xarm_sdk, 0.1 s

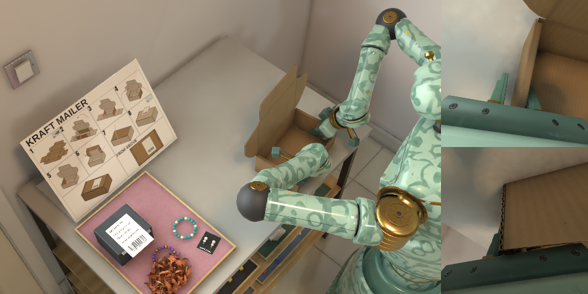R 454 -119 30, 53 -9 -84, 4 100 -8, 29. L 453 123 28, 48 3 -87, 2 -100 -3, 26. Base. Camera 52 969 1463, 34 -48 -81, -81 -59 0
right.set_servo_cartesian([454.1, -119.1, 30.1, -174.6, 32.0, -179.5])
right.set_gripper_position(222)
left.set_servo_cartesian([453.1, 122.8, 28.1, -178.3, -28.9, 0.5])
left.set_gripper_position(199)
base.move(0.0, 0.0, 0.0)

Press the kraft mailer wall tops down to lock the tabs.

right.set_servo_cartesian([453.9, -121.7, 14.7, -173.5, 31.9, -179.5])
right.set_gripper_position(213)
left.set_servo_cartesian([453.9, 125.3, 18.7, -177.1, -28.8, 0.5])
left.set_gripper_position(188)
base.move(-0.1, 0.0, 0.0)
